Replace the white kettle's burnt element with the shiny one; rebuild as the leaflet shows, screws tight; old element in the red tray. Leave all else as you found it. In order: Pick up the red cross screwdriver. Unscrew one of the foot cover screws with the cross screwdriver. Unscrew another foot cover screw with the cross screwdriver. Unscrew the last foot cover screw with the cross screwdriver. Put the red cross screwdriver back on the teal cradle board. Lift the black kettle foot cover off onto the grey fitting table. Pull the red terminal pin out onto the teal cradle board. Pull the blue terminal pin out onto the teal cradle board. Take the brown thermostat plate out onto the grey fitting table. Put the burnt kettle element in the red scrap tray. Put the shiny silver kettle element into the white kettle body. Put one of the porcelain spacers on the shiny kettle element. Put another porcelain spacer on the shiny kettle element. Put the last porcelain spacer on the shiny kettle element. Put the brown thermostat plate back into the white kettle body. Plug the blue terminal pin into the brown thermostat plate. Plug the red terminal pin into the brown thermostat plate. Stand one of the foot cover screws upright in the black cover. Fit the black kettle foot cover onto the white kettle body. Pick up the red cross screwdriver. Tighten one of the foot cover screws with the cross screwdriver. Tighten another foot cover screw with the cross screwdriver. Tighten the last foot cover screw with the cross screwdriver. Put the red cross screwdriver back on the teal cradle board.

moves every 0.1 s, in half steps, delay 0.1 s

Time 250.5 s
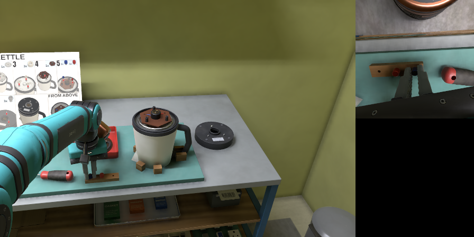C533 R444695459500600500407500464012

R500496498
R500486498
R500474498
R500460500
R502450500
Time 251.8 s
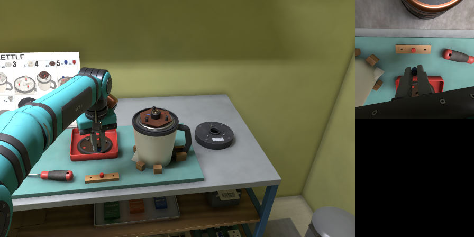C533 R453669466500600500410500457011

R563394551500484500500
R563396549500484500500
R561400549500484498500
R559408549500484498500
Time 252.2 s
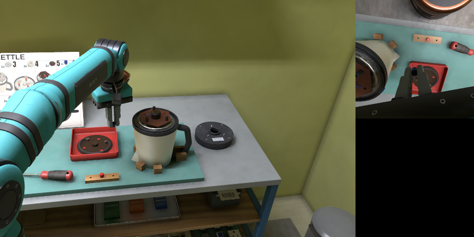C533 R463651475499600500415500448011

R561430551500484498500
R565456553500484500500
R568488556500486500500
R567510554500488500500
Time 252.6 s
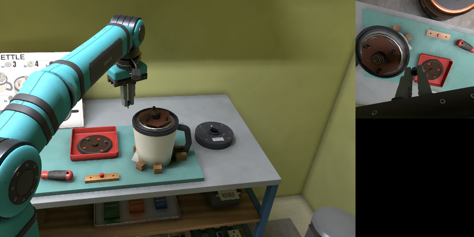C533 R476638486500600500421500439011

R554528542500490500500
R535534528
R519532514500496498500
R508524505
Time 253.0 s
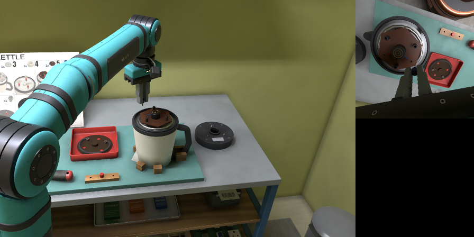C533 R484642493499600500424499435011

hold
R500504498
R500500498
hold
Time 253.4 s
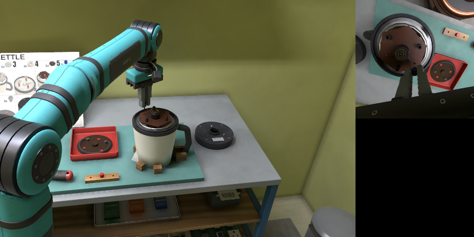C533 R485646494500600500425500434011

hold
hold
R500508496
R500516496
R500522496
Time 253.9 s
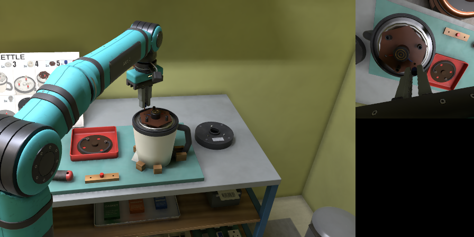C533 R485647494500600500424500434011

R500520498
R500518498
R500518498
R500516498
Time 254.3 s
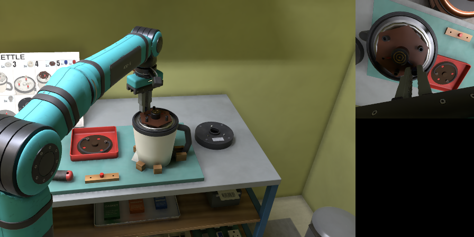C533 R485651494500600500424500434011

R500516498502500500500
R500516498
R500516498
hold
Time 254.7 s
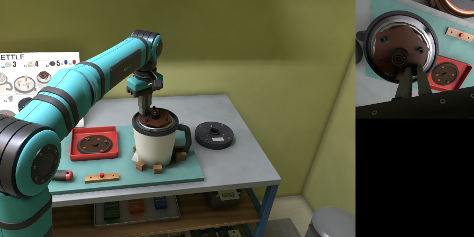C533 R485653493500600500424500434011

hold
R500498498
R500494498
R500492498
hold
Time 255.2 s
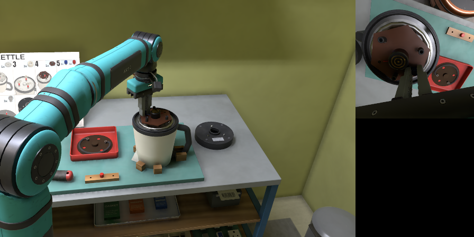C533 R485654494500600500424500434011

hold
R498494498500500500514
hold
hold
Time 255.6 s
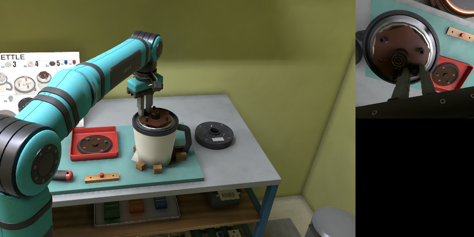C533 R485653494500600500424500434025

hold
R500490496
R500478496
R498462496
R498448496
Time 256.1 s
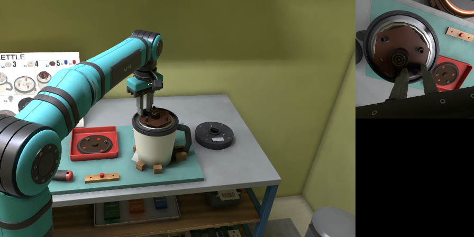C533 R485652494500600500424500434025

R491448489500502500500
R482462478500504500500
R462478460500506500500
R442490437500510500500
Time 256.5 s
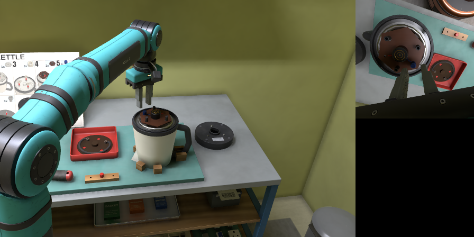C533 R483644492500600500424500436025

R426494420500514500500
R415500408500518500500
R415516408500518500500
R421536415500520500500
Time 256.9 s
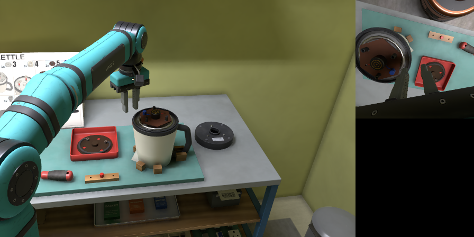C533 R471644479500600500418500442025

R433562428500520500500
R446588442500520502500
R459608455500518502500
R466618462500518502500
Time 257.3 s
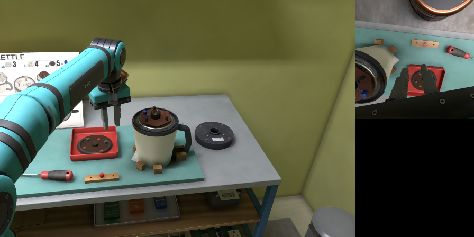C533 R460653468501600500413501451025

R473618469500516500500
R477612473502516500500
R482600478502512500500
R488582485502508500500
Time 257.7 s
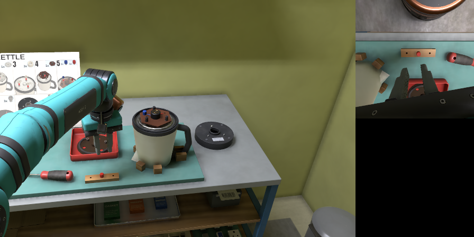C533 R455676462500600500408500461025

R493562491500504500500
R496542496
R498524498
hold
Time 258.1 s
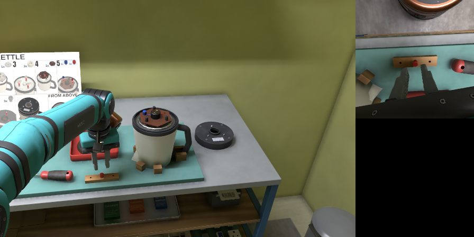C533 R453687461500600500407500464025

hold
R500498498
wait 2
R500506498
R498514498
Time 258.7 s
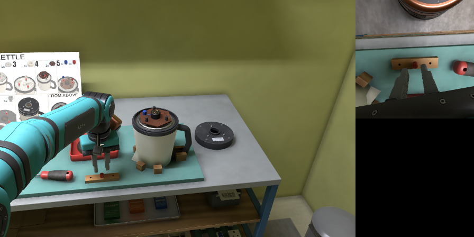C533 R453688461500600500407500464025

R498526498
R498530498
R500528496
R500520496
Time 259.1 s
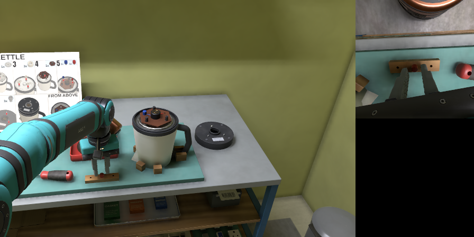C533 R453693461500600500407500464025

hold
hold
hold
R500498498500500500475
hold
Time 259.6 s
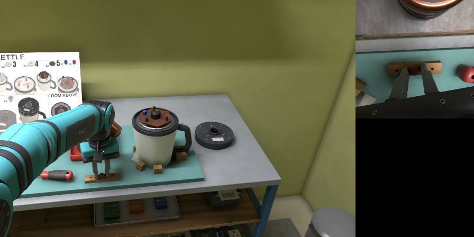C533 R453695460500600500407500464025

hold
hold
R500492498
R500480498
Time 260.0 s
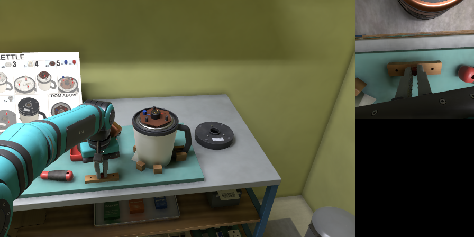C533 R453695460500600500407500464011

R500464498
R500452498
R500442498500502500500
R502438498500504500500
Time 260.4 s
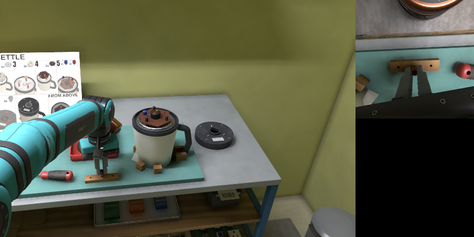C533 R453690460500600500407500464011

R504424502500508500500
R508406505500514500500
R509386507500520500500
R513372507500524500500
